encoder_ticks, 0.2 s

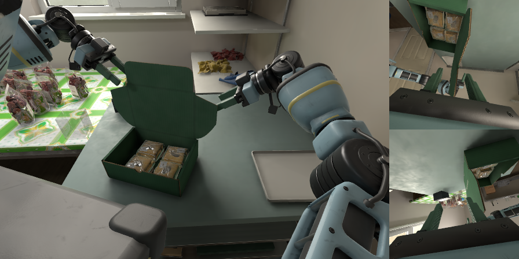R joints 118 31 -77 55 -47 78 -67, 657 -138 199, 1 81 -58, -100 1 -1, 57. L joints 132 41 -88 72 -40 77 -58, 590 158 274, -1 -77 -64, 100 -2 1, 53. Torso joints 401. Base. Camera 115 -225 503, 76 24 -61, 30 -95 -1
3393,2402,1167,2672,1511,2932,1282,57,3555,2517,1046,2868,1589,2926,1385,53,401,0,0,2048

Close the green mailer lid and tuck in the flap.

3385,2440,1166,2750,1509,2904,1310,47,3538,2508,1038,2895,1581,2885,1392,30,402,0,0,2048
